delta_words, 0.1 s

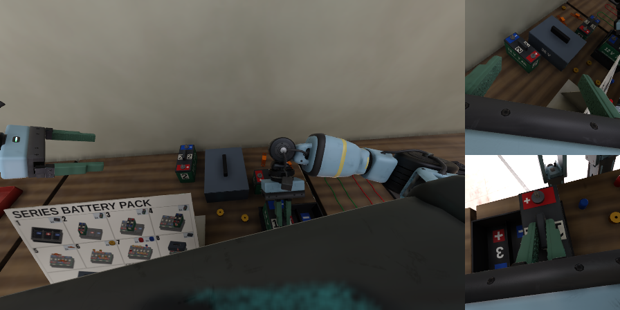R 148 468 154, 5 71 -71, -100 -1 -8, 12. L -339 276 254, 64 57 51, 62 0 -79, 110. Base. Camera 612, 0 75 66, 100 0 0

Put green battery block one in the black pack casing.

R left 1 down 7 away 1 tipnear 1 ccw 1 close 11 L near 1 B500500500
